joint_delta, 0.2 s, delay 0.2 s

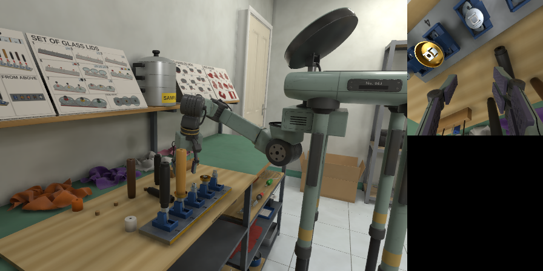R joints 15 110 -72 119 -72 106 -37, 519 263 126, 19 -14 -97, 58 82 0, 56. Torso joints 619. Base. Camera 51 986 427, 47 -86 -19, -87 -48 3

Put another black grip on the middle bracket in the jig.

R446466438488373458289500 B500500500
